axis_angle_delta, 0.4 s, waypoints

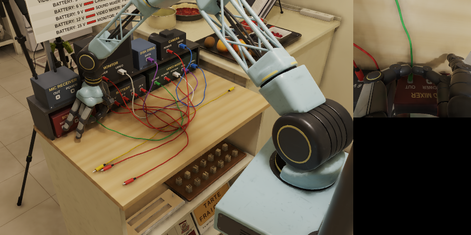R 840 -4 38, 13 3 -99, 11 99 4, 0, tips 0 -13 159, 30 94 177, 0 8 161, -30 108 170. Camera -56 687 832, 48 -65 -59, -81 -59 0

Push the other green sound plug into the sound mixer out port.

position: 1.5 -0.2 0.6; rotation: -0.08 -0.85 0.51 2.8; thumb: 0.0 1.0 -0.6; index: 0.0 0.0 0.0; middle: 0.0 -1.4 -0.9; ring: 0.0 0.0 -0.1
